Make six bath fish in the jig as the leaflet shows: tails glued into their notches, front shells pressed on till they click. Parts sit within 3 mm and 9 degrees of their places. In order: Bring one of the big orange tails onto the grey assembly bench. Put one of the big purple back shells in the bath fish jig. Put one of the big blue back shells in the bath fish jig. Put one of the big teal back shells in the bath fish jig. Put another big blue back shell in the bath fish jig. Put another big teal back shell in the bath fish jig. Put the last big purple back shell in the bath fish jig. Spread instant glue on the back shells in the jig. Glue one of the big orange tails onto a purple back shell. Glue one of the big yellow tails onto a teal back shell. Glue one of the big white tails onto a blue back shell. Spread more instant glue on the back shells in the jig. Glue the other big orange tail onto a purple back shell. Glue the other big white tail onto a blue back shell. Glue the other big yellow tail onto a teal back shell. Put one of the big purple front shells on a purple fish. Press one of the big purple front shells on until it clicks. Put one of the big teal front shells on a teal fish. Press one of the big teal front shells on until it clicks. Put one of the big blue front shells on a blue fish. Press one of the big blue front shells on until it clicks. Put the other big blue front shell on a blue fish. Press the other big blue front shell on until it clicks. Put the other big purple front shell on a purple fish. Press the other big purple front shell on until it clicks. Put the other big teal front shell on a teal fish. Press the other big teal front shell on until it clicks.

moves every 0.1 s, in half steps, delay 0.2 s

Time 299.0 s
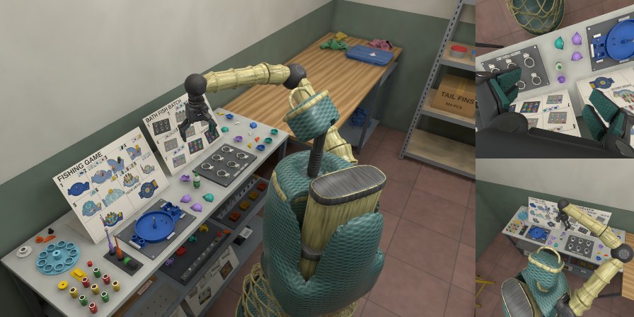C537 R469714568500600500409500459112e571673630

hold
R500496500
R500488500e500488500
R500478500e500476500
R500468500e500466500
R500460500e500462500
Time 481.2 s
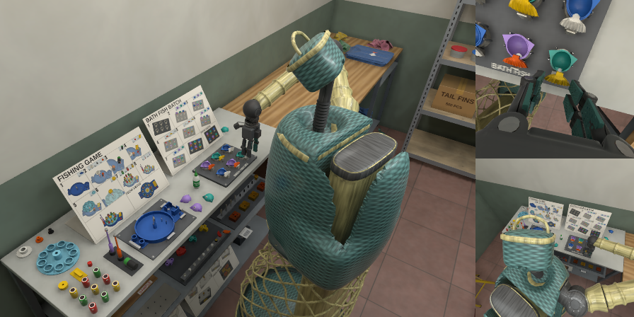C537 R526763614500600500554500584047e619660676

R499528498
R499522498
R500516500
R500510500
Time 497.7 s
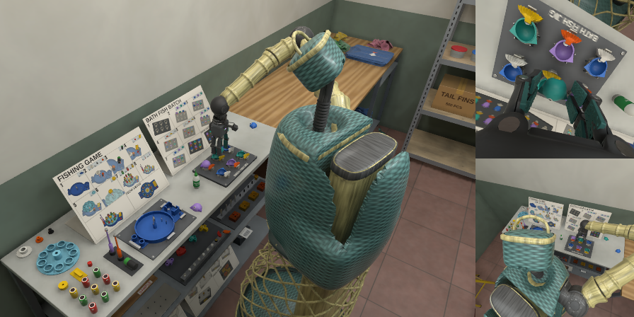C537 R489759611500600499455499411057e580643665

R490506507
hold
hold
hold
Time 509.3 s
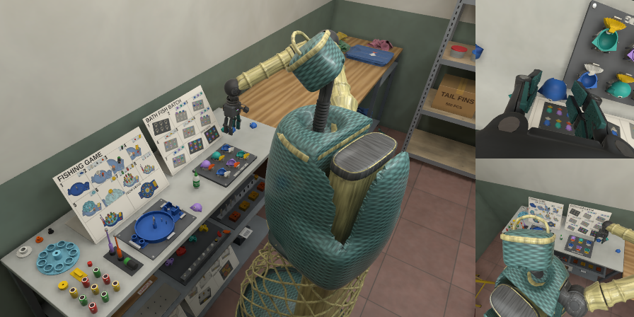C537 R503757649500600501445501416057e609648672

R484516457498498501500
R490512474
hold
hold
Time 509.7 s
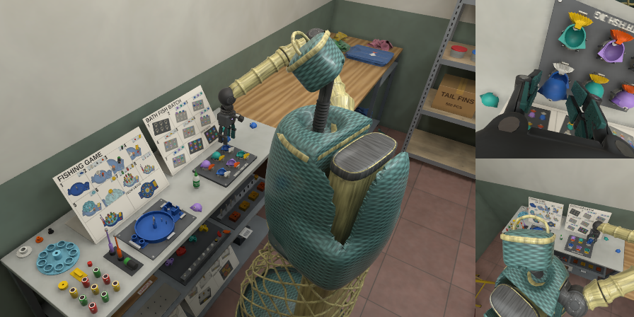C537 R498761635500600500447500415057e598647670

hold
R499500498
R499502498
R503516497
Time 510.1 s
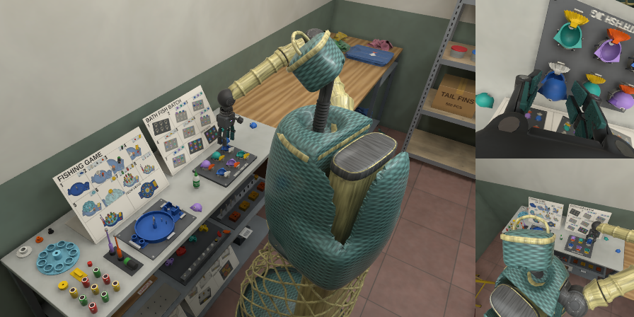C537 R497761633500600499447500415057e597647670

R505532496500498500500
R504534499e491518505
R500526500e495514506
R499518498e495510504
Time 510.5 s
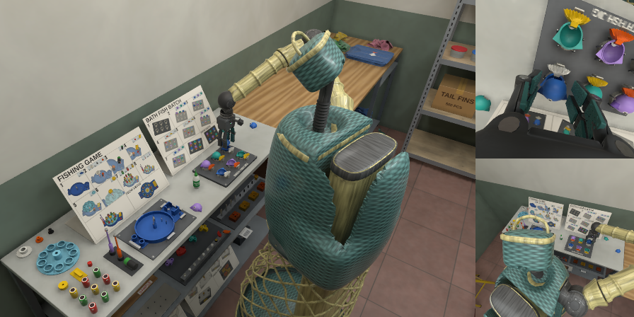C537 R498765633500600499447500415057e595648671

R499512498502500499510e494506502
R500506500502500499509
hold
hold
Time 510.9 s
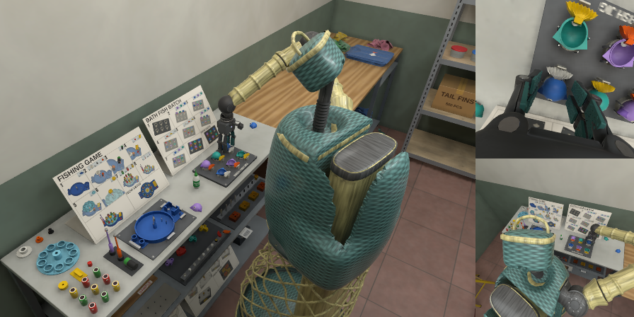C537 R498770633500600500447500415058e594651671

hold
hold
R499484498
R499468498500500500474
R500466500
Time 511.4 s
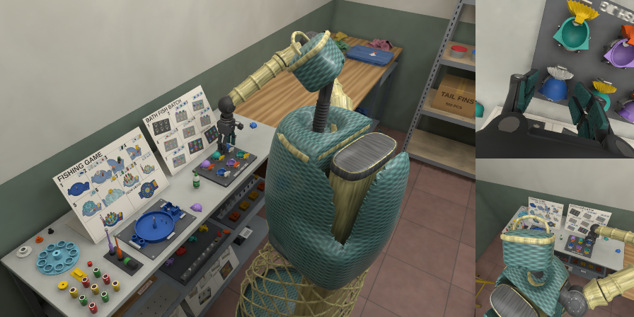C537 R498770633500600500447500415066e594651671

R500474500
R498486501
hold
R499500498
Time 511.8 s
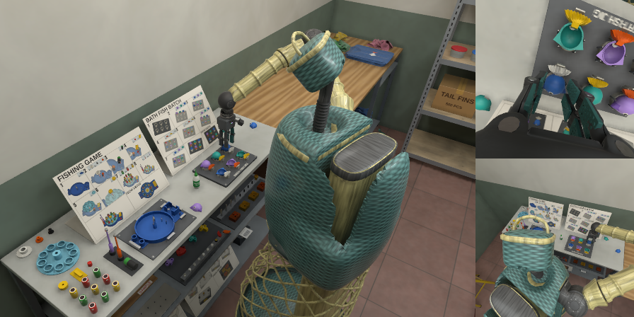C537 R498763633500600500447500415040e596647670

R499500498500500500460
hold
R498500501
hold
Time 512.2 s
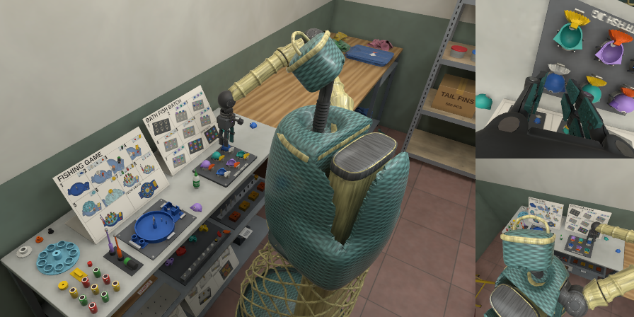C537 R497763633500600500447500415038e596647670

hold
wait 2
R500508500e499510504
R500514500
R500516500
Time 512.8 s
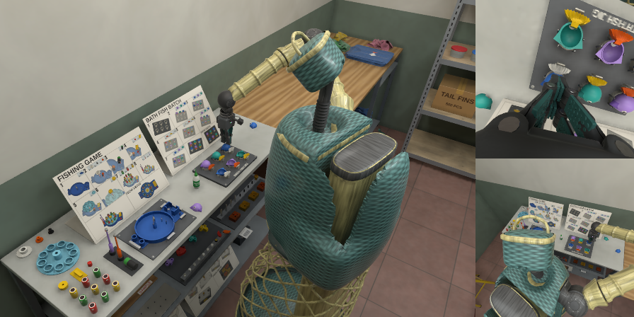C537 R497763633500600500447500415000e596647670

R499516498
R500522500
R500526500
R500526500
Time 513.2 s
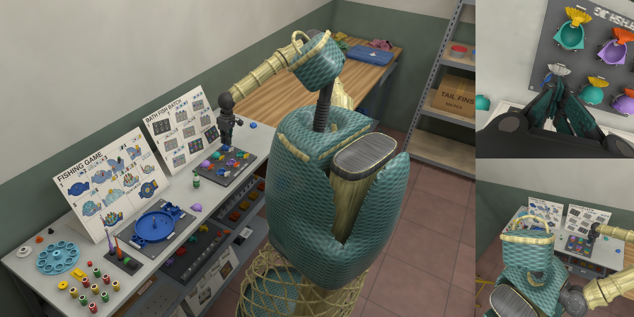C537 R497765633500600500447500415000e595648671

hold
hold
R502514499
R503502503e509504503
R510488518500498500500
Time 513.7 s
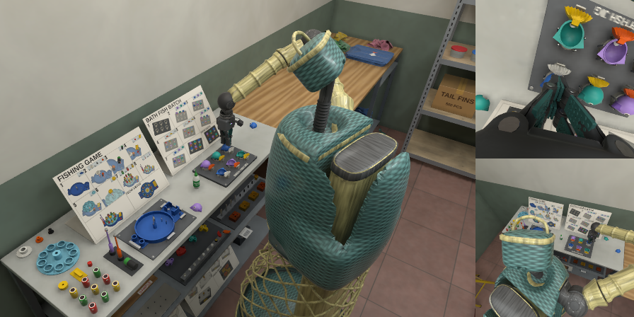C537 R497765633500600500447500415000e595648670

R521476535500494500540
R537474564500486500540e570502510
R550480585500476500540e588514513
R555490596500468500540e589520510
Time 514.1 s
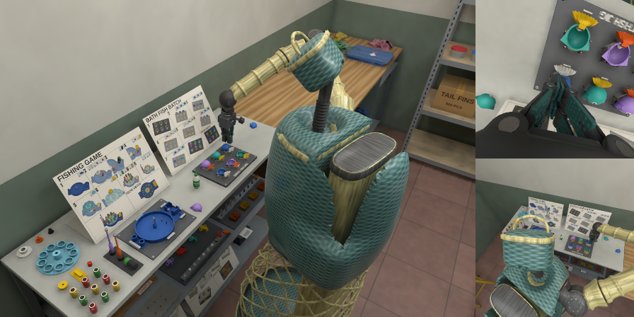C537 R499763635500600500449500414000e600648671

R556496598500464500524e586524507
R555498596500462500500e579526505
R555498596502462499500e572526503
R556500598502462499500e567526500
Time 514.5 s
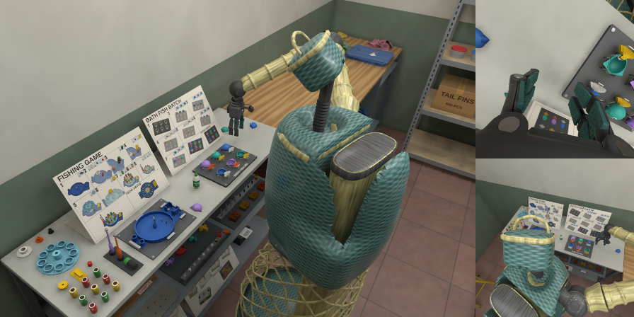C537 R510760654500600499467499406067e620652673

R556502598502462499500e565528499
R554506594502462499500e554526498
R551510591502464499500e546526498
R542518575502470499500e534526500
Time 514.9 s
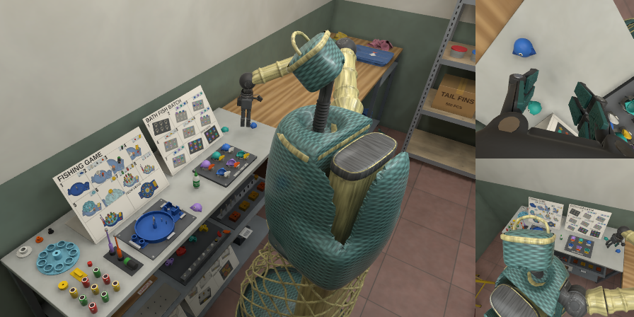C537 R524760679500600499499499400068e636659673

R532526555502478499500
R519524534502486499500
R508516519502492499500
R502508508
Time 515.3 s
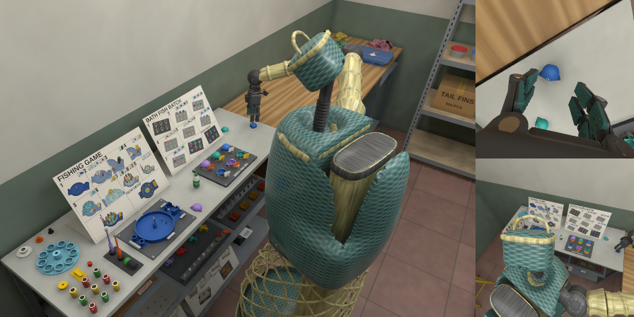C537 R533763695500600499521499402068e644664673

hold
hold
hold
R499522496500502500500
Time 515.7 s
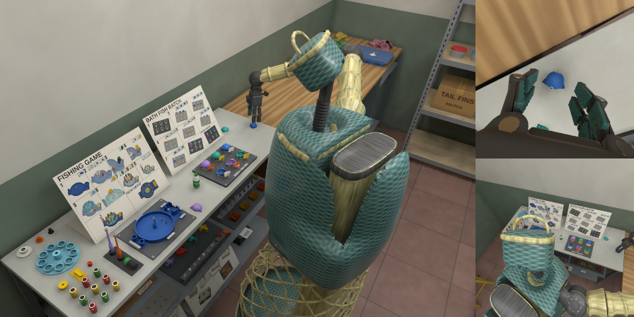C537 R535766699500600500526500404068e644665673

R501544496
R501550497e492520507
R500542500e494522506
R499528498
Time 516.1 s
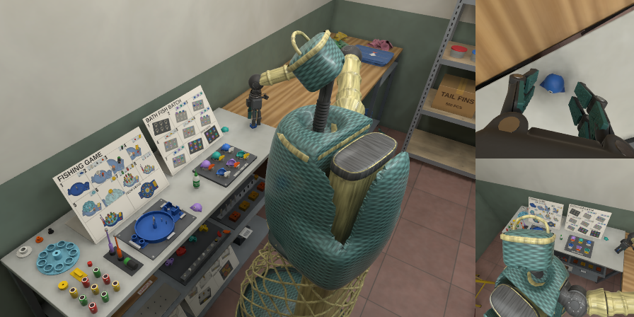C537 R535771698500600500525500403068e643666674

R499518498
hold
hold
hold
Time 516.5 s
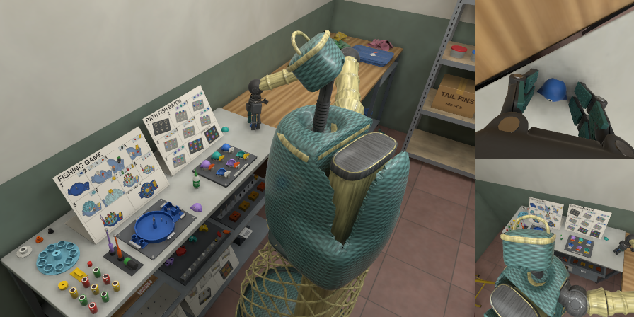C537 R535778698500600500525500403068e642669675

R499500498500500500483
hold
hold
hold
hold
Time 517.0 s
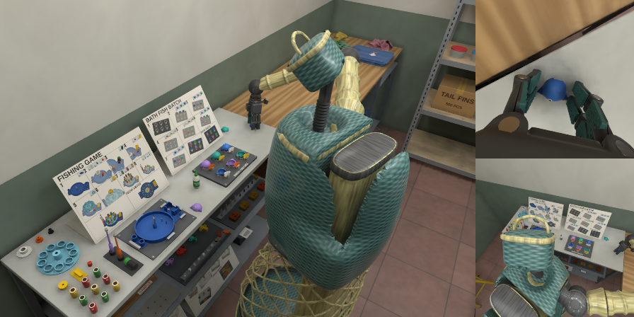C537 R535778698500600500525500403060e642669675

hold
R500492500500500500490
R500478500
R497454497500502500500
R495436489500504500500
R488424468499510498500e510472491
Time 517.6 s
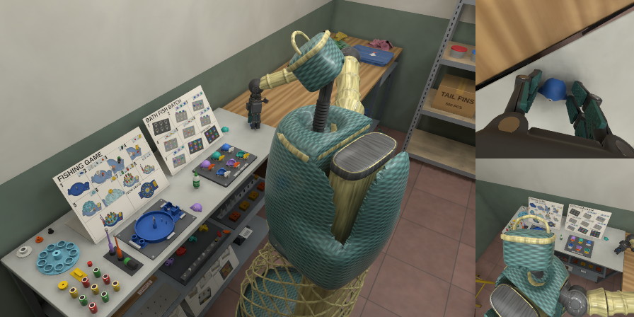C537 R535776698500600500525500403057e642668675

R478422442499516498500e501468491
R468444418500520500500e490470495
R462472397500520500500e472472498
R459492389497522499500e456472501
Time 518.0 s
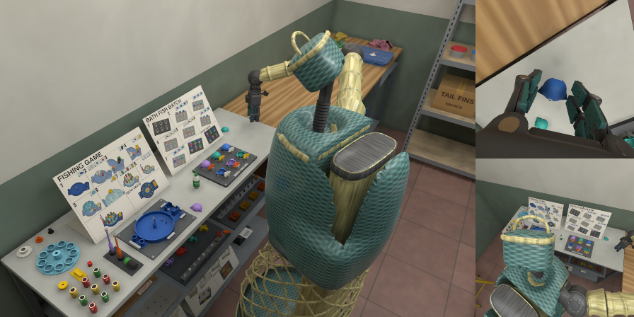C537 R532761692500600500518500402057e644662673

R457498390497522499500e451474503
R457498390498522501500e446476502
R459500389498524501500e439476500
R459500389498524501500e435474499
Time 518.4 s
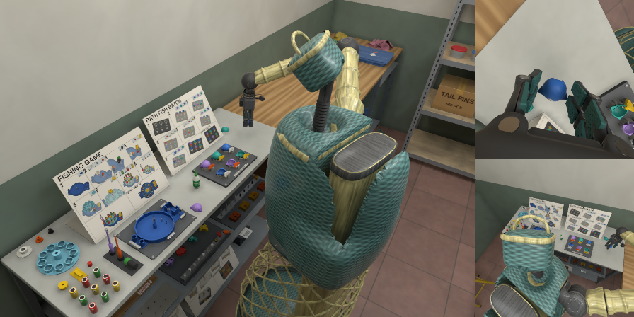C537 R524757668500600501501501400057e636656673

R459500389498524501500e428474497
R459500389498524501500e419474494
R459498387498524501500e413472489
R457498388498524501500e408474487
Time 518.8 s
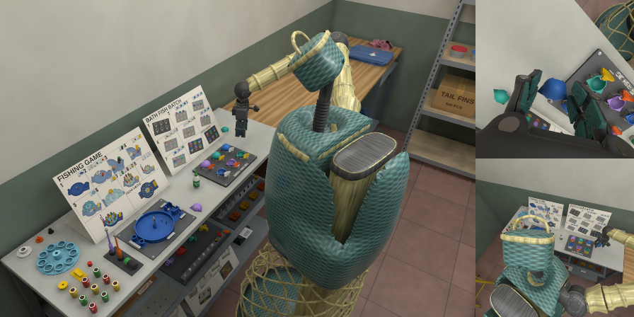C537 R515757644500600500483501402057e621650672

R457500390498524501500e405478484
R459500389498522501500e401478478
R459502389498520501500e397480473
R459504389500520500500e394482468
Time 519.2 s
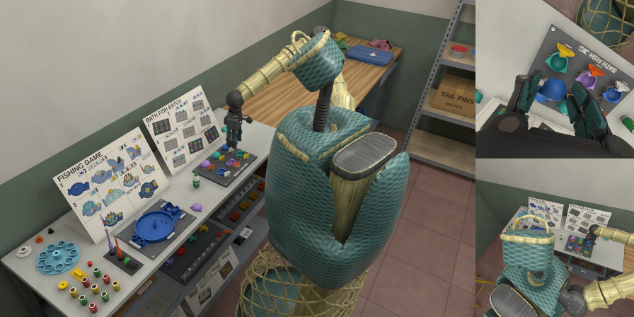C537 R506757620500600500465500406057e600643669

R460508393500518500500e394488464
R466514410498514501500e410494467
R474518431498512501500e429500474
R484516455
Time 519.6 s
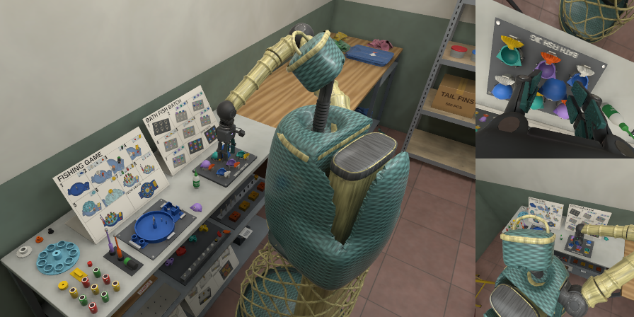C537 R497758596501600501451501413057e577639662

R492512473499504503500
R496506487
hold
hold
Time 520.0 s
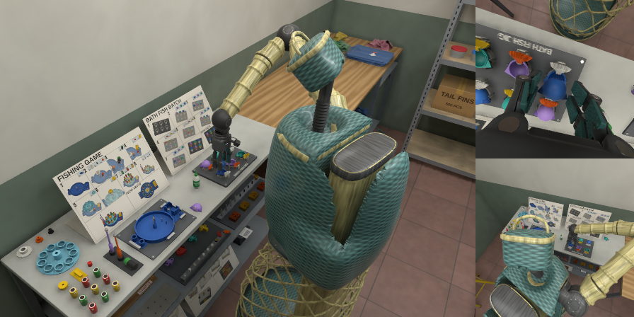C537 R493761585500600500445500416057e565639657

hold
hold
R504518499
R506534500
R504534501e487524504
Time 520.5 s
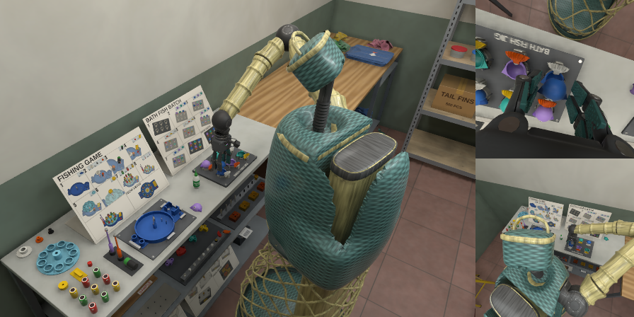C537 R493761584500600500445500416057e564639657

R502526499
R502518499
R500512500500500500510
R499506498500500500509
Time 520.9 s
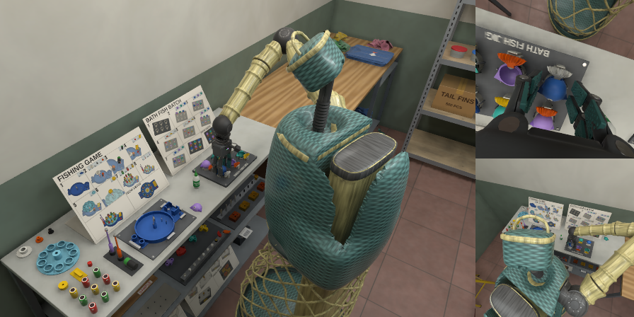C537 R494768584500600500445500416057e562643658

hold
hold
hold
hold
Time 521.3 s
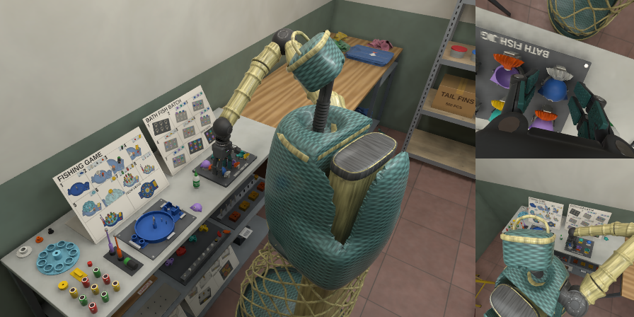C537 R494770584500600500445500416066e561644658

R498484501
R498470501500498500474
R500466500e517486501
R500472500
R498484501
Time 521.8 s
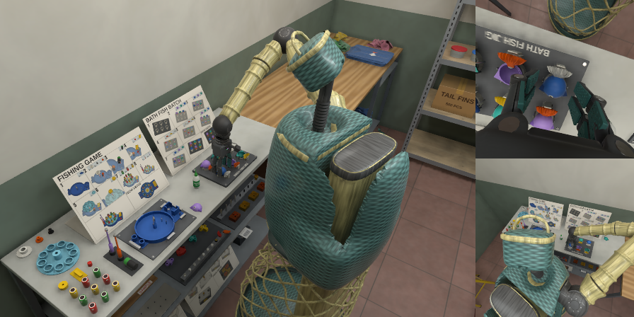C537 R494767584500600500446500416064e562641657

hold
hold
R500500500499502498460
hold
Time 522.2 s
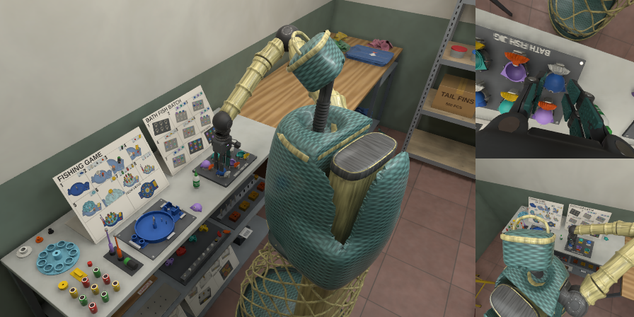C537 R494763584500600500446500416040e564640657

R498500501500500500500
R498500501
hold
hold
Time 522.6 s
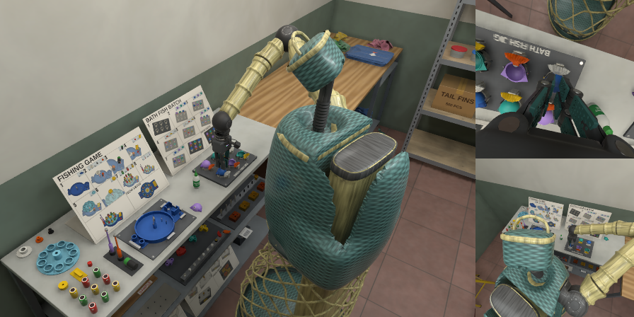C537 R494763585500600500445500416000e564640657

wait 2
R500502500
R500508500
R500514500
R499516498
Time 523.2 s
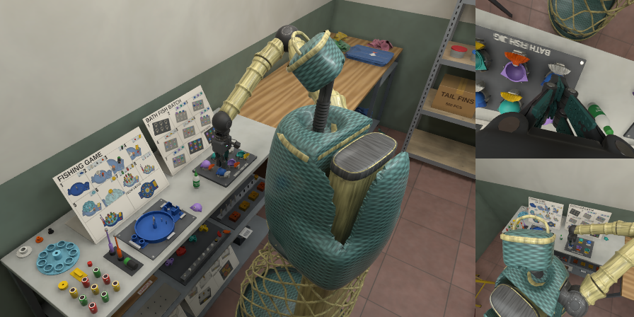C537 R494763585500600500446500416000e564640657

R499516498
R502522499
R502526499e491518505
R502526499
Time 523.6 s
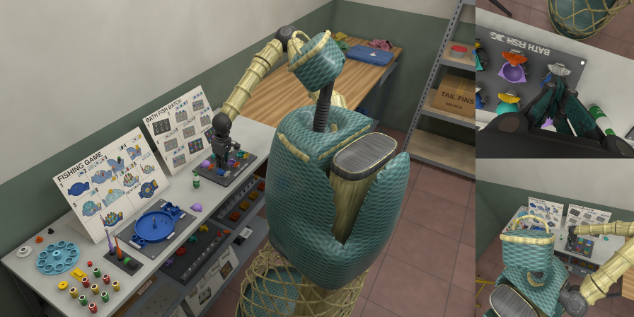C537 R493765585500600500445500416000e563640657

hold
hold
R502514499
R503502497500498500500
R516486485500492500500
